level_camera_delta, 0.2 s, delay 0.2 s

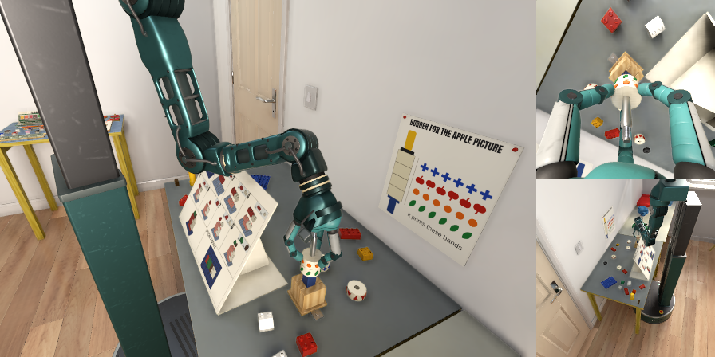R 107 415 436, 0 100 0, -59 0 81, 41, tips 0 -27 152, 25 15 152, -26 15 152. Base. Camera 1304, 1 47 88, 100 -2 0

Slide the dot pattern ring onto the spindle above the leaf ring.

R500500500500494500502t500499500i501501500m499501500 B500500500
